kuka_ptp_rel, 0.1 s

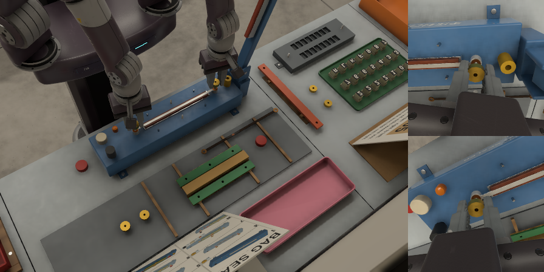R joints -27 9 36 113 0 23 -139, 325 -56 102, -1 -1 -100, 24 97 -1, 23. L joints 5 5 38 119 0 19 161, 324 214 100, -1 0 -100, 23 97 0, 23. Torso joints 680. Base. Camera 868 -244 973, -40 32 -86, 56 83 5

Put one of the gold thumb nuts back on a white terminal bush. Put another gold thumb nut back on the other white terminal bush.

R: PTP_REL {A1 -0.02, A2 0.52, A3 0.26, A4 -0.26, A5 0.02, A6 -0.50, A7 0.00}
R: GRIP(0.3)
L: PTP_REL {A1 0.06, A2 0.57, A3 0.32, A4 -0.31, A5 0.00, A6 -0.56, A7 -0.07}
L: GRIP(0.3)
